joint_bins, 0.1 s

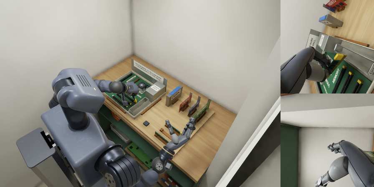R joints -20 4 2 139 114 -6 16, 422 -193 341, 44 58 68, 82 -56 -5, 96, tips 15 -12 123, 21 106 124, 4 106 125, -13 107 122, -28 104 102. L joints 37 55 -49 130 21 -85 31, 497 252 115, 20 39 -90, -94 34 -7, 0, tips 15 -40 123, 23 -54 125, 6 -54 125, -10 -43 56, -22 -42 50. Torso joints 684. Base. Camera -61 -488 1088, 45 53 -72, 75 -66 -2

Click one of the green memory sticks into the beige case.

128 128 128 128 128 128 128 255 128 128 128 128 128 128 128 128 128 128 128 128 128 128 128 127 125 131 123 122 115 140 0 128 128 128 128 128 128 128 128 128 128 128 128 128 128 128 128 128 128 128
